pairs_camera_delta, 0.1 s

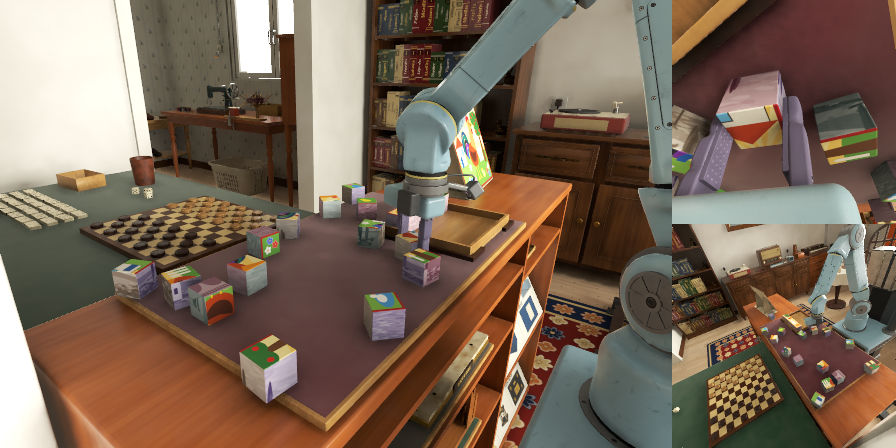R 138 33 679, 0 94 34, 53 29 -80, 39. Base. Camera 309, 0 -94 -34

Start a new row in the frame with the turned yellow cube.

position x=+0 y=-4 z=-1 rotation rx=+0.0 ry=+0.1 rz=+0.1 grip=-10 | base forward=+0 left=+0 turn_left=+0.0
